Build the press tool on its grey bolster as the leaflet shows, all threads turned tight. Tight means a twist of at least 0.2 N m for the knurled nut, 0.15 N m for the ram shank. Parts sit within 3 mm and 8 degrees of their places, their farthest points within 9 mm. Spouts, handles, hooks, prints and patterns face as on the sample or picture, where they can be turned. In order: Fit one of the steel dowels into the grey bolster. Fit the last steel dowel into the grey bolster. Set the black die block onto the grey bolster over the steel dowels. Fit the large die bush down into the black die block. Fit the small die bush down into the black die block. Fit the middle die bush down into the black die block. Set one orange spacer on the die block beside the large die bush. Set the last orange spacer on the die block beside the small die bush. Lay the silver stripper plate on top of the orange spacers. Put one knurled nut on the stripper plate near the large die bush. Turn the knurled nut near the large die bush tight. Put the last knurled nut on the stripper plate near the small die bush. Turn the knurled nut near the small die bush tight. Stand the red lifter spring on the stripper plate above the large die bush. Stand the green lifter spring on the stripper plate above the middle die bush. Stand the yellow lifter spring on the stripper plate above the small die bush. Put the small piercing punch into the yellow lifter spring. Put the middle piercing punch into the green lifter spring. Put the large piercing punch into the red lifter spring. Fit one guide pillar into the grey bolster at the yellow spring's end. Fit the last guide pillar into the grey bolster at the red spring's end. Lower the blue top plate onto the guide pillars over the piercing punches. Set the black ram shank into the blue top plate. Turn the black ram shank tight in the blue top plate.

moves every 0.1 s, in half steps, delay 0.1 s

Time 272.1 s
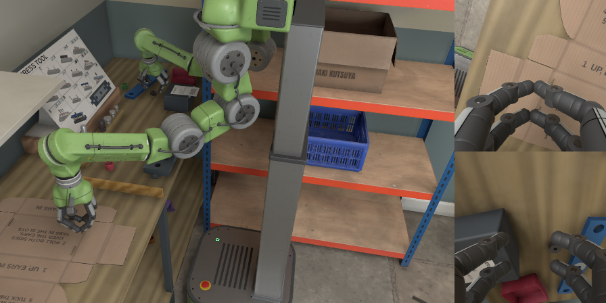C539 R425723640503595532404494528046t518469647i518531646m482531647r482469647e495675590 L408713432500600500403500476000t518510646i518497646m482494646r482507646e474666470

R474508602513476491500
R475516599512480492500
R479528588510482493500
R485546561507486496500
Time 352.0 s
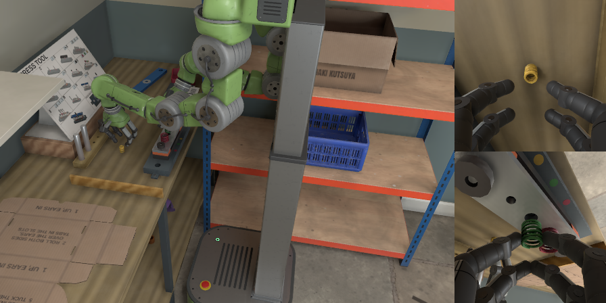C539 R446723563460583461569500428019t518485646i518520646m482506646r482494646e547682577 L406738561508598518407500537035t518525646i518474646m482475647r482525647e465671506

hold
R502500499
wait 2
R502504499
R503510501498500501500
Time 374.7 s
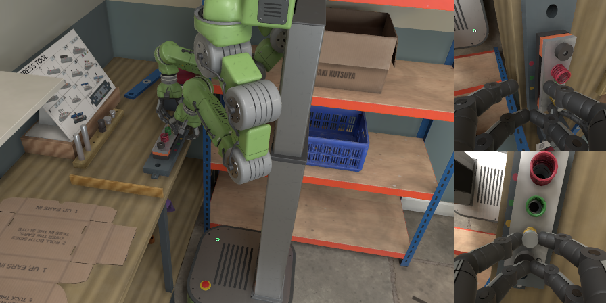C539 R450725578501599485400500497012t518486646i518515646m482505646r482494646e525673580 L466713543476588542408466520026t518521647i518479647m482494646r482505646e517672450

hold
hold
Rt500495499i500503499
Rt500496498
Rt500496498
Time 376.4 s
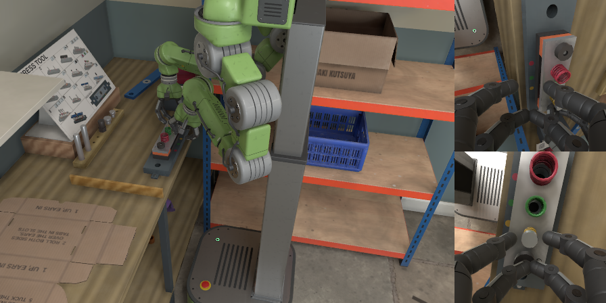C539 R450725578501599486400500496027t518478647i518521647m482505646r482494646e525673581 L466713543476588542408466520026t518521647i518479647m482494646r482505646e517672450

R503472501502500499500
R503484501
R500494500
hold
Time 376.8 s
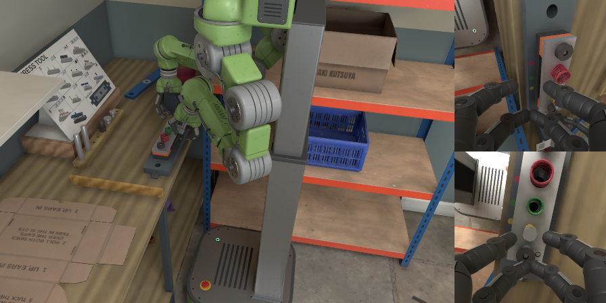C539 R450720578501599486400500496027t518478647i518521647m482505646r482494646e525670581 L466713543476588542408466520026t518521647i518479647m482494646r482505646e517672450

hold
hold
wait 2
R498486501500502500500m500516501r500484501
R491472504500506500500t500498500i500503500m500520501r500481501
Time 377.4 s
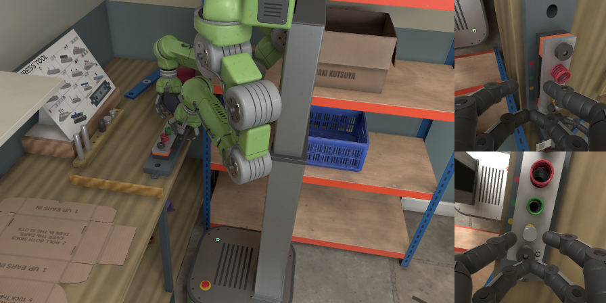C539 R450720578501599486400500496027t518478647i518521647m482505646r482494646e525670581 L466713543476588542408466520026t518521647i518479647m482494646r482505646e517672450

R469470518500520500500m500519501r500482501
R443476530502534499500t500498500m500511500
R424492540503544501500
R415508544503550501500
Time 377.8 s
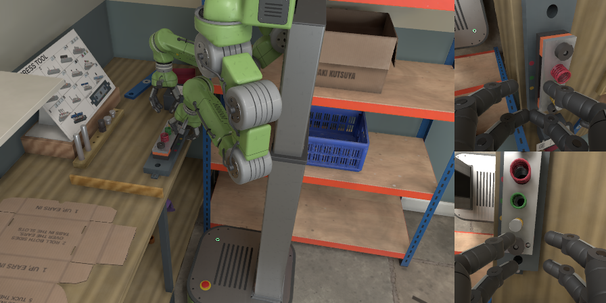C539 R444714582500599487401501510031t518477647i518524647m482523647r482477647e518667581 L466713543476588542408466520026t518521647i518479647m482494646r482505646e517672450

R411516546503554501500m500499500
R411518546503554501500m500499500
R411518546502554504500
R411518546502554504500r500501500e427506520 Le500498500
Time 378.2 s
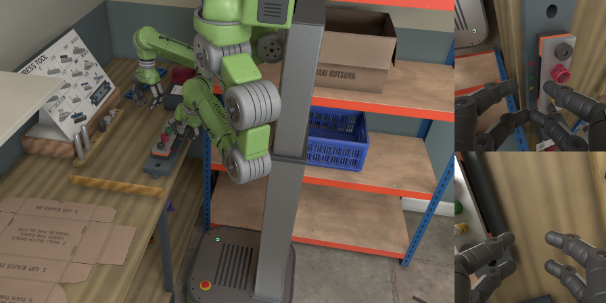C539 R422717592495599489414501551032t518476647i518524647m482524647r482476647e498667585 L466713543476588541408466520026t518521647i518479647m482494646r482505646e517672450

R412516548502554504500e427504520 Le500496500
R411516546500554504500
R413518545500554504500
R416522543500552504500
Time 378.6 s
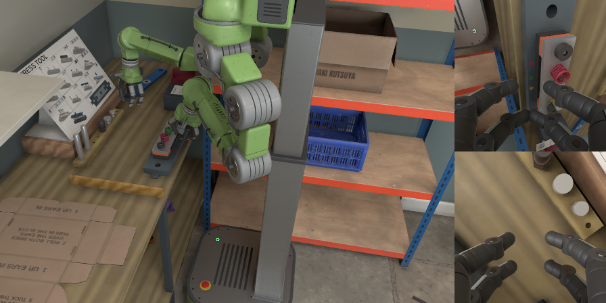C539 R405721601491599492436501577032t518476647i518524647m482524647r482476647e485666589 L466713543476588541408466520026t518521647i518479647m482494646r482505646e517671450

R433534535501542506500
R454546525501530506500
R478546513500516504500
R493536504
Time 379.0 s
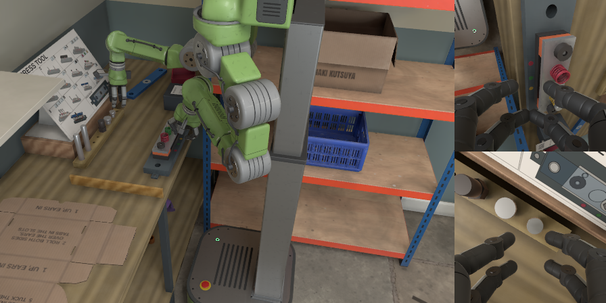C539 R390728609487599494463501593032t518476647i518524647m482524647r482476647e473665593 L466714543476588541408466520026t518521647i518479647m482494646r482505646e517671450

R502522499
hold
hold
hold
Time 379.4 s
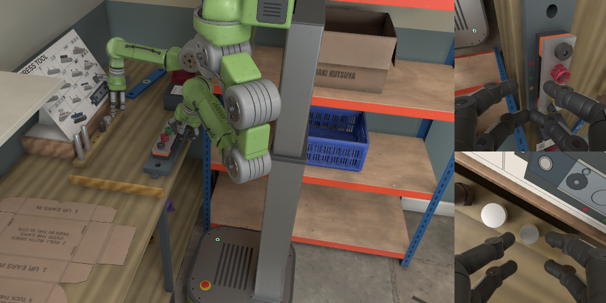C539 R389733609486599495465500594032t518476647i518524647m482524647r482476647e472666593 L466714543476588542408466520026t518521647i518479647m482494646r482505646e517671450

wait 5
R503498501
hold
hold
R502498499
hold
R502500499
R502510499
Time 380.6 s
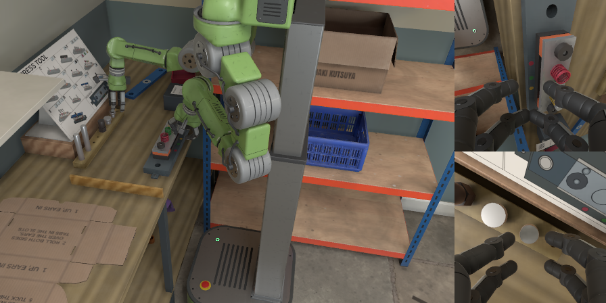C539 R389733609486599495465500594032t518476647i518524647m482524647r482476647e473666593 L466714543476588542408466520026t518521647i518479647m482494646r482505646e517671450

R502522499
R502524499
R502520499
R502512499
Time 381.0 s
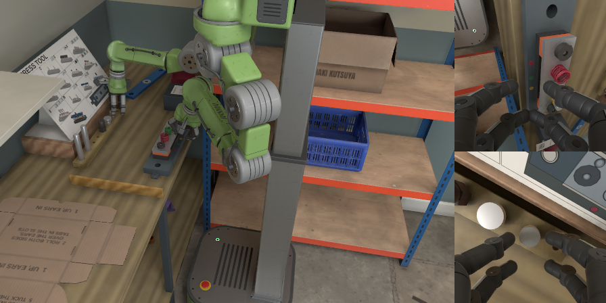C539 R389737609486599495465500594032t518476647i518524647m482524647r482476647e472668593 L466714543476588542408466520026t518521647i518479647m482494646r482505646e517671450

hold
hold
hold
Rt500506500i500494500m500495500r500506500
R502500499
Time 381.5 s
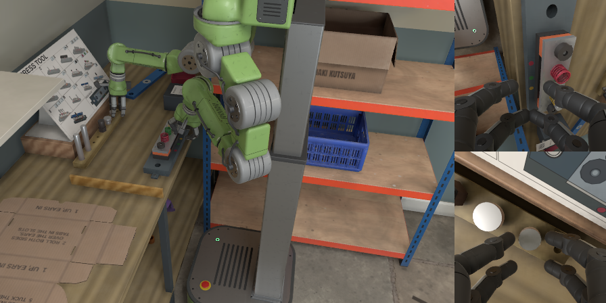C539 R389738609486599495465500594032t518476647i518524647m482524647r482476647e472668593 L466714543476588542408466520026t518521647i518479647m482494646r482505646e517671450

Rt500506500i500494500m500495500r500506500
Rt500506500i500494500m500495500r500506500
Rt500501500i500499500m500495500r500506500
Ri500499499m500495500r500506499
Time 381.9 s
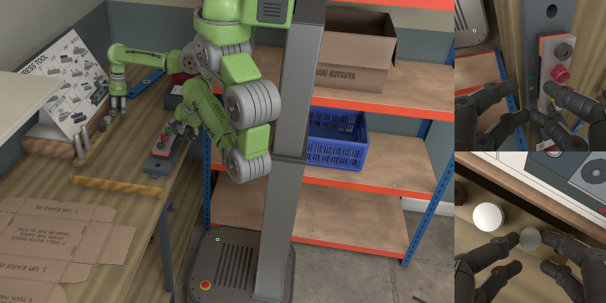C539 R389739609486599495465500594021t518482647i518519648m482518647r482484647e472668593 L466714543476588542408466520026t518521647i518479647m482494646r482505646e517671450

Rm500494500r500506499
Rm500495500r500506500
Rm500494500r500505500
Rm500494499r500505500
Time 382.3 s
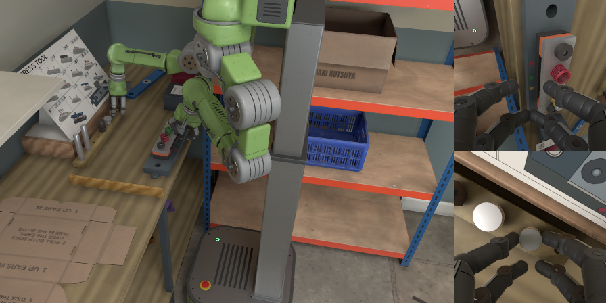C539 R389739609486599495465500594022t518482647i518520647m482512647r482490647e472668593 L466714543476588542408466520026t518521647i518479647m482494646r482505646e517671450

Rm500494500r500504500
Rt500504499i500496499m500497499r500503499
Rt500508497i500489497m500492496r500508496
Rt500512495i500483494m500486492r500514492
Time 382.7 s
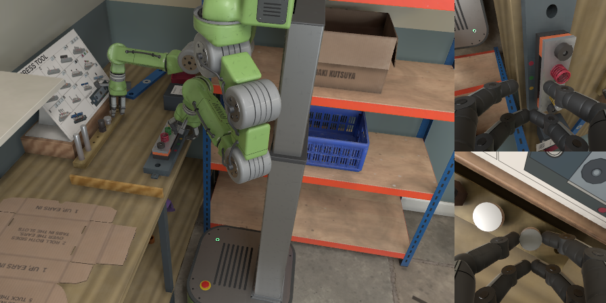C539 R389739609486599495465500594021t518483647i518520647m482507647r482494647e472668593 L466714543476588542408466520026t518521647i518479647m482494646r482505646e517671450

Rt500512495i500482493m500485492r500515492
Rt500512495i500482493r500515492
hold
R503486501
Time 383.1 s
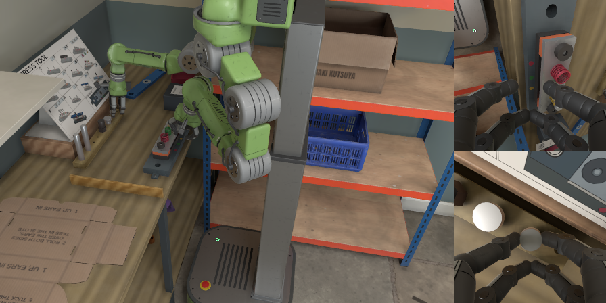C539 R389739609486599495465500594019t518484646i518519647m482506646r482495646e472668593 L466714543476588542408466520026t518521647i518479647m482494646r482505646e517671450

R503476501
R502470499
R502470499
R500480500
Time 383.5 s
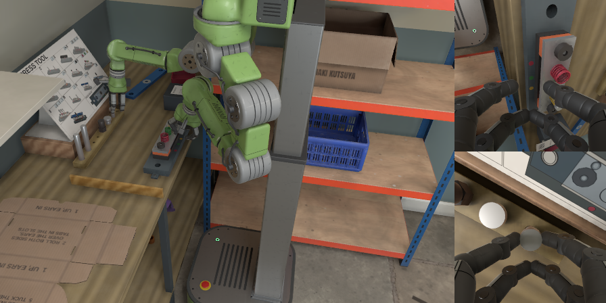C539 R389733609486599495465500594019t518484646i518519647m482506646r482495646e473666593 L466714543476588542408466520026t518521647i518479647m482494646r482505646e517671450

hold
hold
hold
R515492490
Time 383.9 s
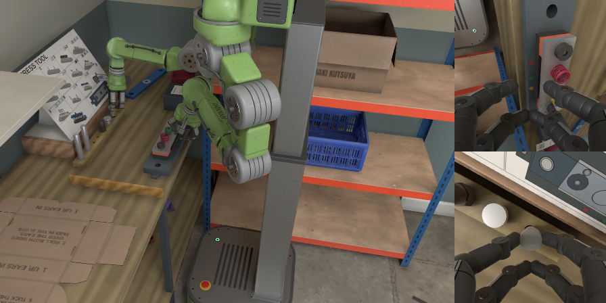C539 R389733609486599495465500594019t518484646i518519647m482506646r482495646e473666593 L466714543476588542408466520026t518521647i518479647m482494646r482505646e517671450

R532484480
R552476466500498500500
R569470455500496500500
R581466447500496500500e578512473
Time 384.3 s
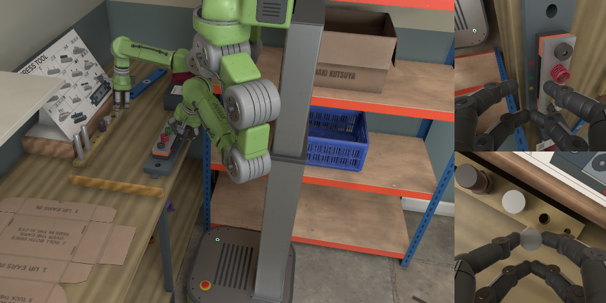C539 R399728603486599495464500593019t518484646i518519647m482506646r482495646e484668589 L466714543476588542408466520026t518521647i518479647m482494646r482505646e517671450

R585462443500496500500e583510473
R585462443499496498500 Le501506502
R587462442499496498500
R587464442499496498500
